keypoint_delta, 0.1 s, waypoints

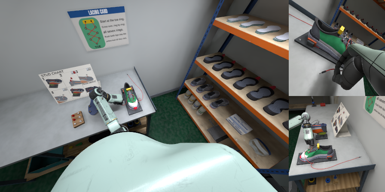R -237 772 479, -3 100 6, 95 1 31, 0, tips 22 48 130, 25 63 131, 8 54 75, -13 52 67. Base. Camera 822, 0 81 59, 100 0 0

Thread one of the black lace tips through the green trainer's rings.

R506521478500501500500500501t501506497i501495498m500501500r500500500 B500500500
